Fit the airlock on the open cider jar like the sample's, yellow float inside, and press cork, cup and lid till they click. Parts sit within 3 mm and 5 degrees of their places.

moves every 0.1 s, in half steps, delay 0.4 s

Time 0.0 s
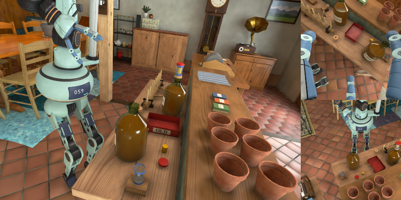C527 R442541439577561517505521402142t500418647i571541647m429541647e397454499

hold
B501499500
B505495500
B511489500
B516484500
B521480500
B525476501
B529472501
B532468500
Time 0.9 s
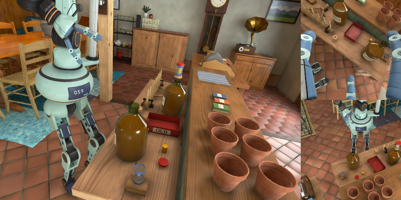C527 R443541437577561517505521402142t500418647i571541647m429541647e397454497

B533466500
B535465500
B537464501
B537464501
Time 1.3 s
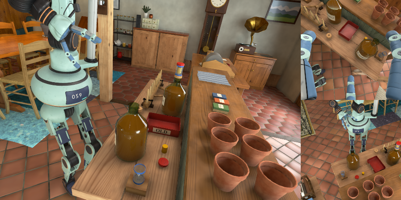C527 R445541422577561517505521402142t500418647i571541647m429541647e400454482

B536464501
B535466500
B533468500
B530471500
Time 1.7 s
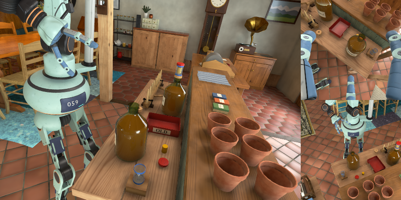C527 R448541400577561517505521402142t500418647i571541647m429541647e402454460

B527473500
B523477500
B518482501
B513487501
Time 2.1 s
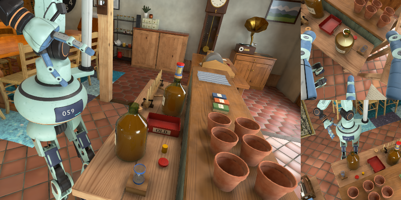C527 R451541378577561517505521402142t500418647i571541647m429541647e405454439

B508492500
hold
hold
hold
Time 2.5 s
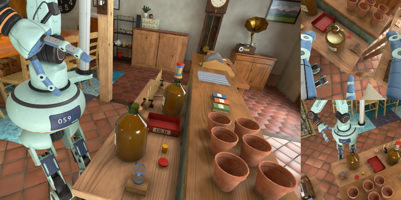C527 R453541364577561518505521402142t500418647i571541647m429541647e407454424

R529496506494496499500t500512500i490494500m510494500
R561492511489490498500
R588488520483486497500t500511500i491495500m509495500
R605488531476484497500t500507499i491495499m509495499
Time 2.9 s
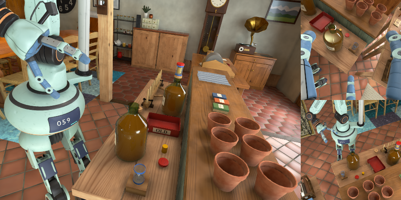C527 R453541361577561517505521402142t500418647i571541647m429541647e408454422

R611490541466480503500t500506500i491495500m509495500
R604494544456476507500t500505500i491495500m509495500
R592498546452474511500t500506500i490494500m510494500
R580500546452474513500t500507500i490494500m510494500
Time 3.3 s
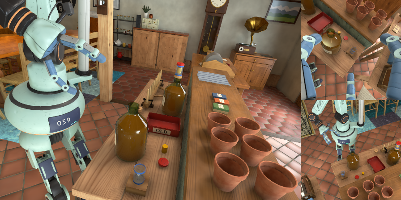C527 R465539364577561518512514402124t500430647i561535647m439535647e407453425

R573504546452472513500t500508500i490494500m510494500
R569508548455468513500t500508500i490494500m510494500
R564510552457464514500t500508500i490494500m510494500
R559516557457462514500t500508500i496498500m504498500
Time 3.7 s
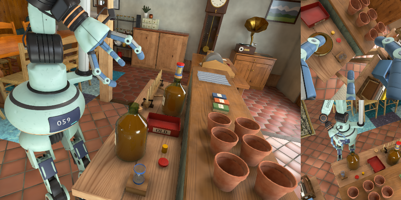C527 R487539373571570511529485405104t500437647i551529647m449529647e403453430

R556520559460462513500t500508500i495498500m505498500
R552522564463460515500t500511500
R547528570466460517500t500509499i486492497m514492497
R542534574469458516500t500504500i499499500m501499500
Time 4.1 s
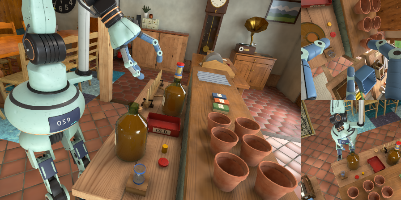C527 R502541383561579501552460425079t500447647i539522647m461522647e400453428

R535542582471454513500t500511497i488493496m512493496
R529552592474452512500t500501500i506503501m494503501
R519562600480450509500
R508568603486448503500
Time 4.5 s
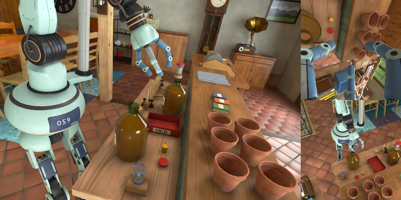C527 R513546397552585494575450457063t500458647i533519647m467519647e406453423

R497572603486446501500
R489574600487448502500
R483574595489450507500
R478576592488450516500
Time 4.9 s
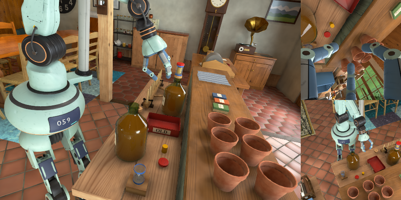C527 R519557417547588494588453496057t500462646i531518646m469518646e417455422

R476574583487454525500
R473574580487458534500
R469576579488462539500
R465582582489466542500
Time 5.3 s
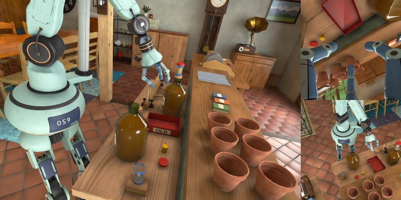C527 R518573439545589503583457536063t500461646i534520647m466520647e428458425

R460588579490472536500
R457592575492478528500
R460594562498484515500
R466594549500490504500
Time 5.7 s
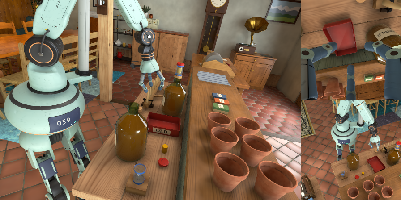C527 R511589457521598504574481565063t500461646i534520647m466520647e443464433

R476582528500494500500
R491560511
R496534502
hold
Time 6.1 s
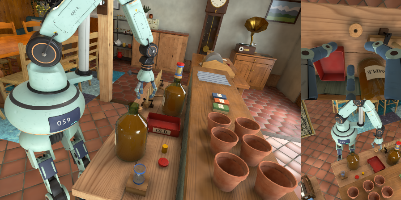C527 R502610473500600500563500577063t500461646i534520647m466520647e459477447

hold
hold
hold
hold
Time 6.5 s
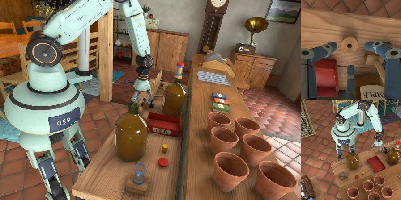C527 R499623477500600499561501579063t500461646i534520647m466520647e465485453

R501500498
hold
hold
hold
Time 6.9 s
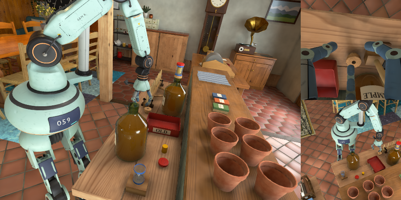C527 R498623477500600499561500579063t500461646i534520647m466520647e465485453

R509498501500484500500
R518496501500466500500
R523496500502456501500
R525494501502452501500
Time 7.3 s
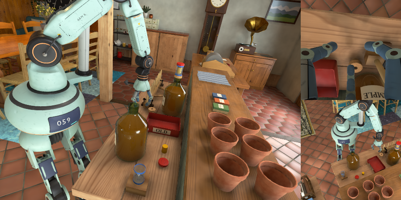C527 R499623476500600500561500579063t500461646i534520647m466520647e465485452

R527494502500448500500
R526494504500446500500
R524498503500448500500
R525502501500448500500
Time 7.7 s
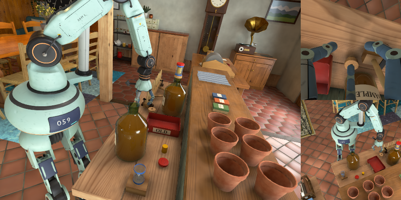C527 R502623477500600500543500590063t500461646i534520647m466520647e466485452

R528508500501448498500
R527510502501448498500
R525512501500450500500
R525512501500450500500
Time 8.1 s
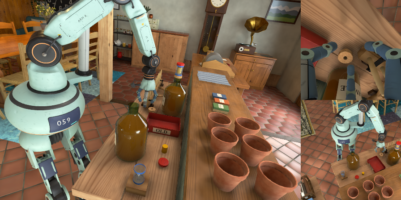C527 R507621477500600500505500600063t500461646i534520647m466520647e468487452

R522510502500456500500
R517508503500464500500
R509504501501480498500
hold
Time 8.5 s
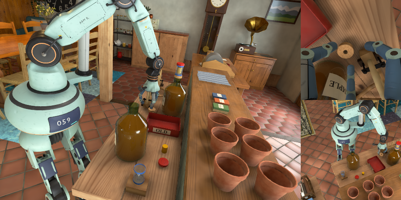C527 R513624477500600500467500594063t500461646i534520647m466520647e471490452

hold
hold
R502514501t500504500i496498500m504497500
R503528499
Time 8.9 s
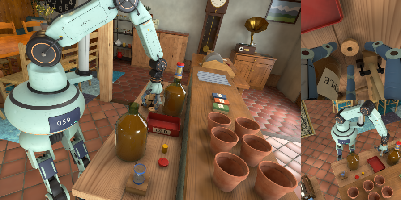C527 R517625478500600500443500582063t500461646i534520647m466520647e472493452

R503532499t500504500i496498500m504498500
R501528498t500504500i496497500m505498500
Rt500504500i496497500m505498500
R500504500t500504500i496497500m504498500
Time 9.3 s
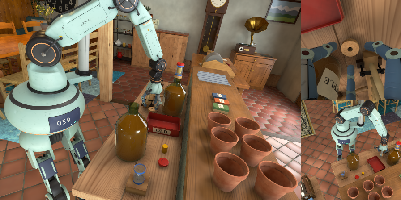C527 R517626478500600500443500582062t500461646i534520647m466519647e473494452

Rt500504500i496498500m504497500
Rt500504500i496498500m504497500
Rt500504500i496498500m504497500
Rt500504500i496498500m504498500
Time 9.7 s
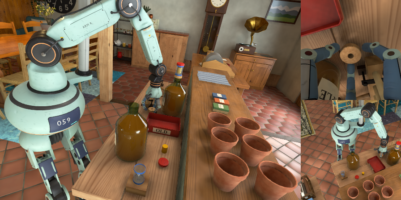C527 R517632477500600500443500582050t500467646i529516647m472517647e475498453

Rt500507498i490495496m510494496
Rt500522490i472484484m528484483
R500496500t500535480i459476467m542476466
R500472500t500538476i456475462m544475461
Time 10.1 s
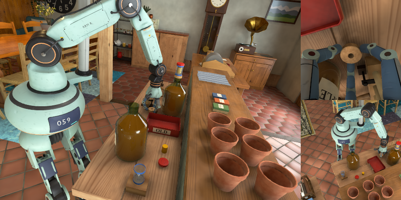C527 R517632478500600500444500583041t500471647i525514647m475514647e475498453

R501442498t500537477m543476464
R500412488501500494500i457474463m542476464
R501392475505500484500t500535478
R497388454508500475500
